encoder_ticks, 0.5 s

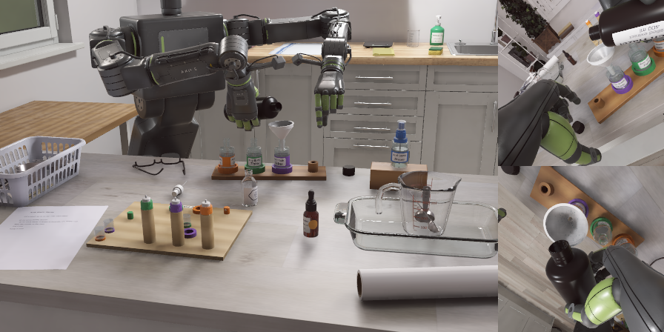R joints 83 16 -72 66 111 -99 94, 462 25 160, -70 63 -34, 28 -20 -94, 48, tips 16 16 124, 22 79 125, 4 80 126, -13 76 122, -28 72 109. L joints 100 58 -106 102 96 -33 -4, 541 185 115, 15 -15 -98, -69 69 -21, 53, tips 15 0 124, 15 -93 125, 6 -43 74, -10 -40 66, -21 -40 59. Torso joints 422. Base. Camera 1732 -747 512, -81 48 -32, 52 86 -3
2996,2232,1228,2802,3312,925,3122,48,16,16,124,22,79,125,4,80,126,-13,76,122,-28,72,109,3185,2712,845,3214,3138,1677,2006,53,15,0,124,15,-93,125,6,-43,74,-10,-40,66,-21,-40,59,422,0,0,2048

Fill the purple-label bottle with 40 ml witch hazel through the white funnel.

2998,2325,1238,3016,3175,1089,3132,34,21,68,103,21,49,117,5,61,121,-12,70,121,-28,72,109,3182,2712,843,3215,3134,1681,2008,53,15,0,124,15,-93,125,6,-43,74,-10,-40,66,-21,-40,59,424,0,0,2048
